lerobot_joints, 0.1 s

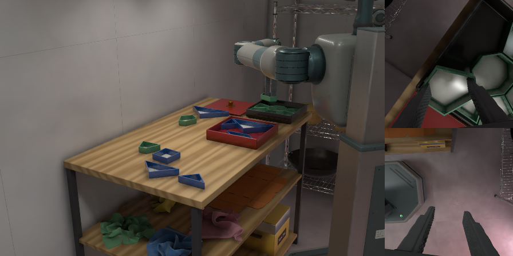R joints 125 65 -109 133 -71 89 32, 421 -321 227, 0 0 -100, 55 -84 0, 52. L joints 87 6 -88 54 -93 89 -42, 751 17 77, -1 0 -100, -100 0 1, 67. Torso joints 632. Base. Camera -1235 878 637, 92 -21 -33, -22 -97 -1
{"right_j1.pos": 125.1, "right_j2.pos": 64.7, "right_j3.pos": -109.2, "right_j4.pos": 133.0, "right_j5.pos": -70.9, "right_j6.pos": 89.4, "right_j7.pos": 32.5, "right_grip.pos": 41, "left_j1.pos": 86.9, "left_j2.pos": 5.7, "left_j3.pos": -88.3, "left_j4.pos": 53.8, "left_j5.pos": -93.0, "left_j6.pos": 89.2, "left_j7.pos": -41.9, "left_grip.pos": 52, "t1.pos": 631.7, "forward.pos": 0.0, "left.pos": 0.0, "turn_left.pos": 0.0}

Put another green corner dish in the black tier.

{"right_j1.pos": 125.1, "right_j2.pos": 64.7, "right_j3.pos": -109.2, "right_j4.pos": 133.0, "right_j5.pos": -70.9, "right_j6.pos": 89.4, "right_j7.pos": 32.5, "right_grip.pos": 41, "left_j1.pos": 86.8, "left_j2.pos": 5.5, "left_j3.pos": -88.4, "left_j4.pos": 53.6, "left_j5.pos": -93.4, "left_j6.pos": 88.7, "left_j7.pos": -41.9, "left_grip.pos": 58, "t1.pos": 631.7, "forward.pos": 0.0, "left.pos": 0.0, "turn_left.pos": 0.0}
